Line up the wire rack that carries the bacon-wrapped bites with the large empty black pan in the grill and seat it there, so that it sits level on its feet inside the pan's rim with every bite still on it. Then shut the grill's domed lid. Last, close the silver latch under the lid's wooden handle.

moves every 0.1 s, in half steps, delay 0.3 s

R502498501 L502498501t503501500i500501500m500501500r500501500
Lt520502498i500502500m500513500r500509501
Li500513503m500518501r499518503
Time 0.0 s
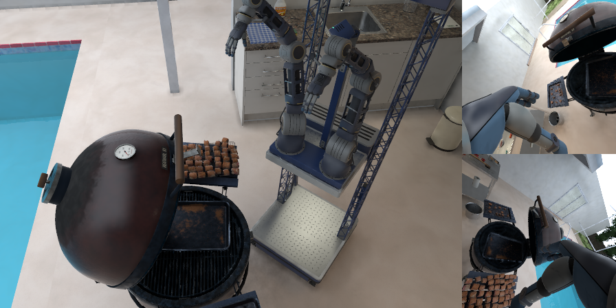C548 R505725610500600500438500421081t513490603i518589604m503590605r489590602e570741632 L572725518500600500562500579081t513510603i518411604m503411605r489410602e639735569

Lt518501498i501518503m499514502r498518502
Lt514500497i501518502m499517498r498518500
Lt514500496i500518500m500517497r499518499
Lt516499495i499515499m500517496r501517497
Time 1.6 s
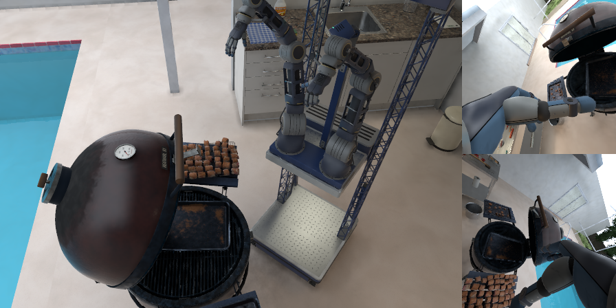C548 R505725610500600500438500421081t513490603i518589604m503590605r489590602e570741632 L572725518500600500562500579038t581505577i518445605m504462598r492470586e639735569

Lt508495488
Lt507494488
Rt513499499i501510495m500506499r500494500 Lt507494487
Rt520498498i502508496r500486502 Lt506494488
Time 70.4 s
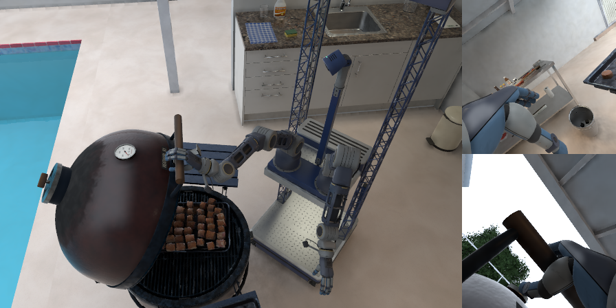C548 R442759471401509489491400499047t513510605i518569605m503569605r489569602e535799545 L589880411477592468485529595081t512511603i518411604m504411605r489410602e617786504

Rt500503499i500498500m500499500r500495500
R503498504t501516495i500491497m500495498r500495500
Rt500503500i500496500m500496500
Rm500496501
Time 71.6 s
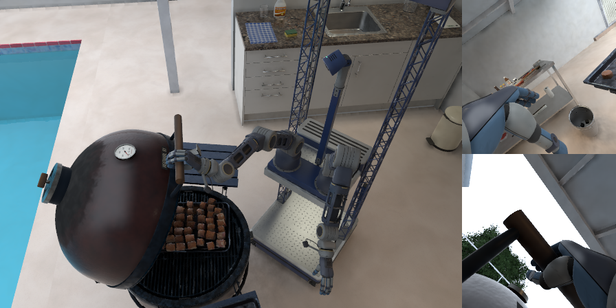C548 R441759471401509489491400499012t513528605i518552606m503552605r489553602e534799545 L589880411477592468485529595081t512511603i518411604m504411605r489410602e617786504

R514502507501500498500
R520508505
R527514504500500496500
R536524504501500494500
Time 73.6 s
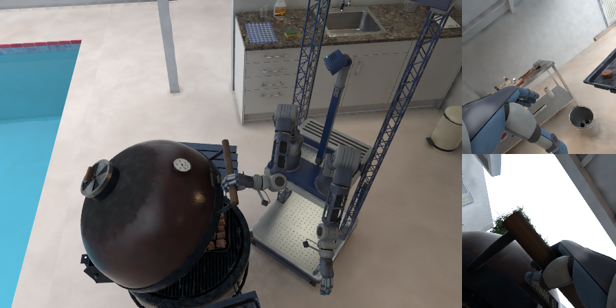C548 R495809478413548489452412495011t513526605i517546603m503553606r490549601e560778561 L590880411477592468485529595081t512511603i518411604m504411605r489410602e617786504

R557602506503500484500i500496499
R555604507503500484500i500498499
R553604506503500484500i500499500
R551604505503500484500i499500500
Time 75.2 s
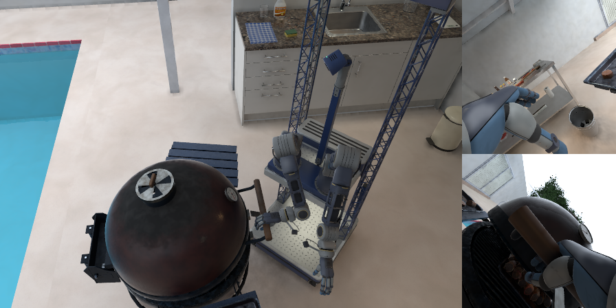C548 R534892482446584493417445491013t513526605i518551605m503553606r490553602e557801530 L590880411477592468485529595081t512511603i518411604m504411605r489410602e617786504

R513576504502500487500i500502501 L501498503
R508558502501500489500
R505546503500500491500t500501499
R502530501499500493500t500505499
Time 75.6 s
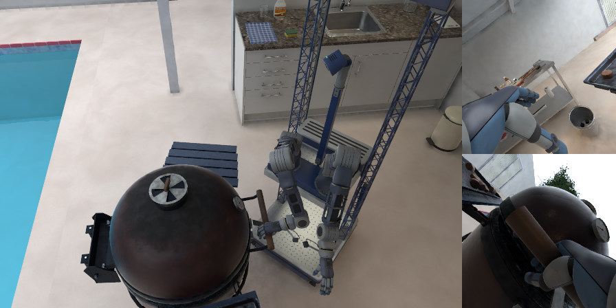C548 R538913482455589495412455489014t513525605i518552605m503553606r490553602e554814522 L590880411477592468485529595081t512511603i518411604m504411605r489410602e617786504

R502524501501500494500
R502520501500500496500t500504500
R501516503t500502500
R501510503
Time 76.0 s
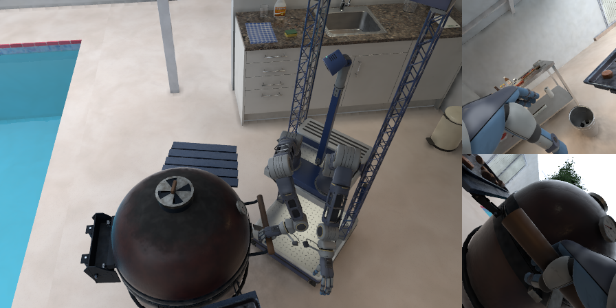C548 R539921483459591495409459489014t513526604i518553606m503553606r490553602e553819519 L590880411477592468485529595081t512511603i518411604m504411605r489410602e617786504

R501510503501500498500
hold
hold
R498502504t499488500i500511500m500511500r500511500
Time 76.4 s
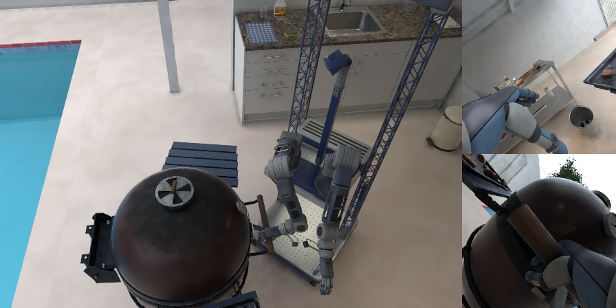C548 R539922482460592495409460489012t513528604i518553606m503553606r490553602e553820519 L590880411477592468485529595081t512511603i518411604m504411605r489410602e617786504

R500494504t499478499i500517500m500515500r500514501
R501486503501502503500t500476498m500515499
R505480503m500509499r500510500e500492504
R510474503t500496500e501486507
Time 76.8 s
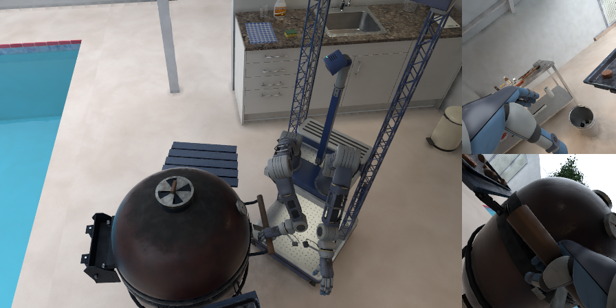C548 R539922483461592495409460489029t512519605i518561606m503561606r489560602e553819520 L590880411477592468485529595081t512511603i518411604m504411605r489410602e617786504

R514466503t500503501m500502500e504478511
R525446503
R532430507
R541426507
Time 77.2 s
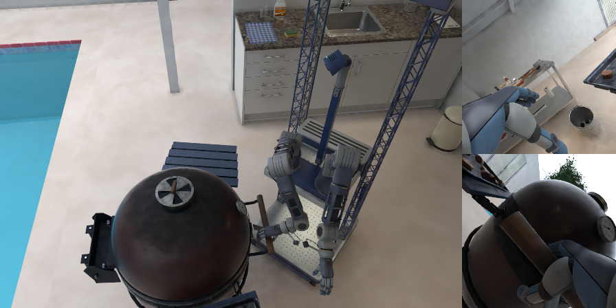C548 R541916483460591495409460490051t512505604i518569606m503569605r489570602e554816521 L590880411477592468485529595081t512511603i518411604m504411605r489410602e617786504

R549434509
R565456514500502500500
R573480520500506500500
R562508533501514498500
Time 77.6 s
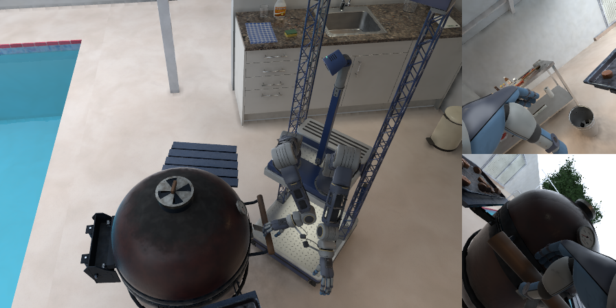C548 R550902484460591495409460490049t512508604i518569606m503570605r489570602e559805527 L590880411477592468485529595081t512511603i518411604m504411605r489410602e617786504

R540528546500522496500
R508546551501526494500e491532478
R479556548501526494500
R465566534500520496500
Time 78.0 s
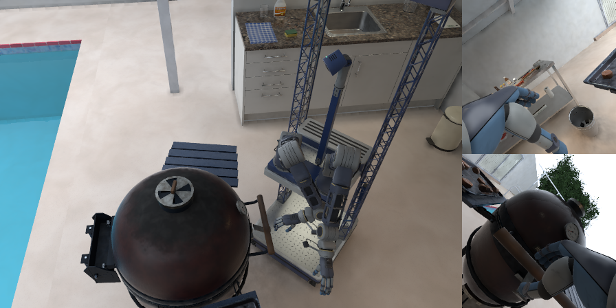C548 R562903491461592499408461499049t512508604i518569606m503570605r489570602e565806525 L589880411477592468485529595081t512511603i518411604m504411605r489410602e617786504

R468570520499510497500
R475560510
R482544505
R488522503
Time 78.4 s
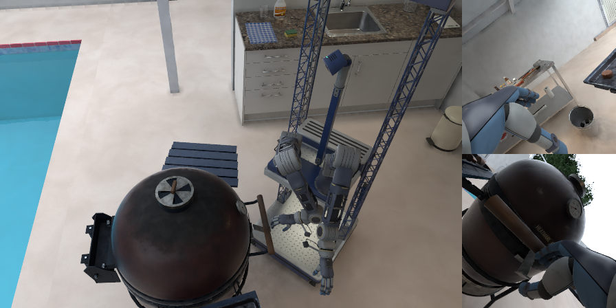C548 R556916498464593505407464512049t512508604i518569606m503570605r489570602e561815520 L590880411477592468485529595081t512511603i518411604m504411605r489410602e617786504

R490508502m501503500
hold
Rm501505500
R491502500m501506500
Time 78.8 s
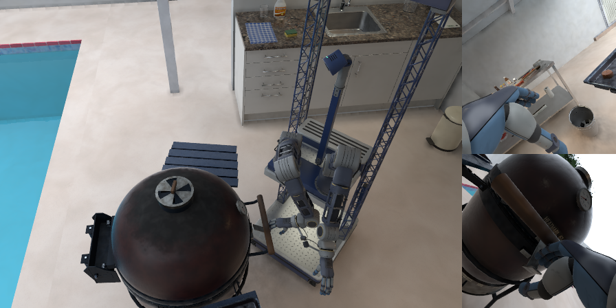C548 R555922499464593505408463512047t512508604i518569606m503566605r489570602e561819517 L590880411477592468485529595081t512511603i518411604m504411605r489410602e617786504

R486514502m501507500
R479528501
R475536501502500501500m501508500
R478536500502500505500e489540486
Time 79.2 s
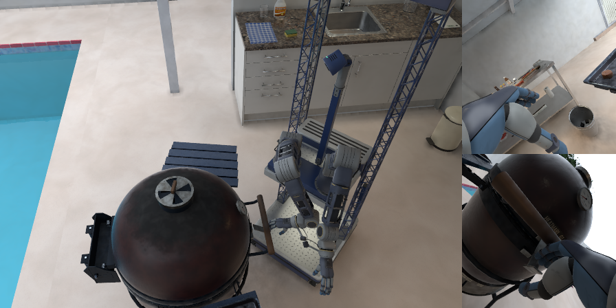C548 R554924499463593505408463512047t512508604i518569606m503567605r489570602e560821517 L590880411477592468485529595081t512511603i518411604m504411605r489410602e617786504

R479534501502498510500m500501500
R478532500502498514500m500499500
R476530499501500516500m500498500
R474528498501500516500m500497500
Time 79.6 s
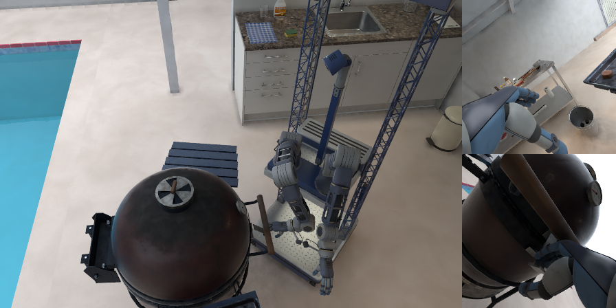C548 R549932498460591506409459512051t512508604i518570606m504574605r489570602e559829514 L589880411477592468485529595081t512511603i518411604m504411605r489410602e617786504

R471524499501500516500
R471520499501500516500m500498500
R473516500502500514500
R474512498503500512500m499499500
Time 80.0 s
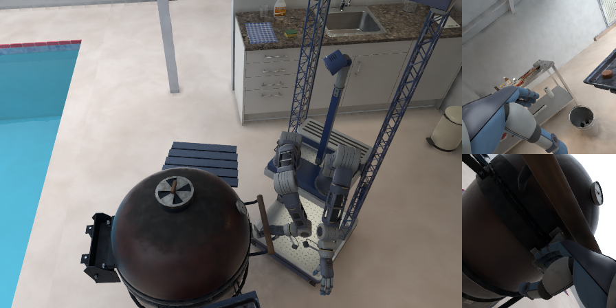C548 R543938498449586507415448511049t512508604i518570606m504571605r489570602e561838510 L590880411477592468485529595081t512511603i518411604m504411605r489410602e617786504

R476510499502500510500i499500499
R479506501500500509500
R479504501m500503501
R479504501i499502500m501506501
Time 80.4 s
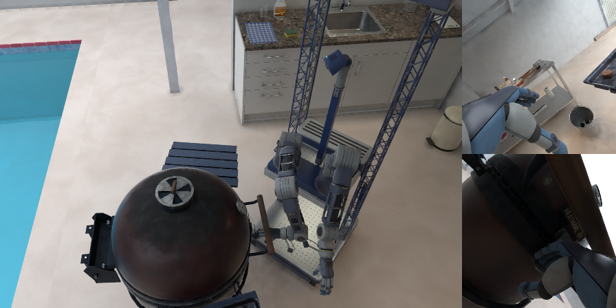C548 R538941497441580508421440510047t512508604i518569605m503566605r489570602e562844509 L590880411477592468485529595081t512511603i518411604m504411605r489410602e617786504

R481504502i499503501m501509502
R486502502i499504501m501511502
Rm502513502
Rm502515502
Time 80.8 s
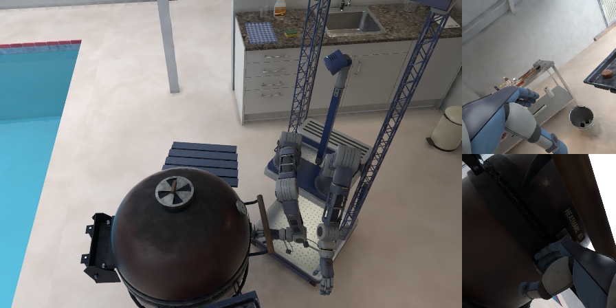C548 R536941497438578508423437510044t512508604i517568605m502562604r489570602e563845509 L590880411477592468485529595081t512511603i518411604m504411605r489410602e617786504

R490502502t500496500i500507499m502521501r500504500
R503500504t500485500i499520498m503533500r500513500
R520494505t500481499i500526496m503539497r500517500
R539484506i499524494m505540494
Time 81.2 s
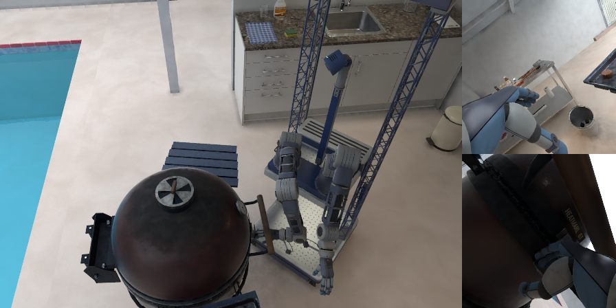C548 R536941497438578508423437510046t512508604i517570605m502563604r489571602e563846508 L590880411477592468485529595081t512511603i518411604m504411605r489410602e617786504

R555476507i498517493m504536490r500508500
R564470507i496507496r500504500
R567464504i499497502m499498501
R563460504i501492504m497482506
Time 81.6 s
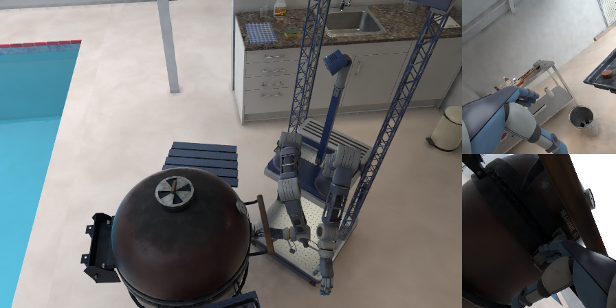C548 R544939497438578508422438510081t512490603i518596601m506604601r489588602e567844508 L589880411477592468485529595081t512511603i518411604m504411605r489410602e617786504

R556458503i501492504m496479507e548466506
R546466502e546468507
R535476501i500498501m499494502
R517486502
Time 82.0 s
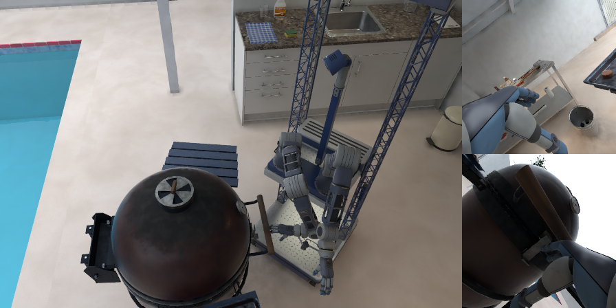C548 R557932498439579508422438510081t512489603i517591603m504596603r489590602e576838509 L590880411477592468485529595081t512511603i518411604m504411605r489410602e617786504

R506494501
hold
hold
hold
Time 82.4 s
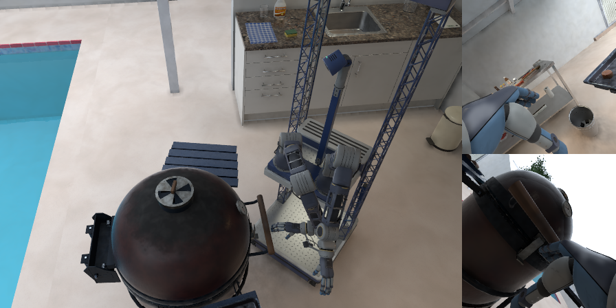C548 R562928498439579508422438510081t512489603i517590604m503590605r489590602e580835510 L590880411477592468485529595081t512511603i518411604m504411605r489410602e617786504

hold
R498500504
hold
R498500504
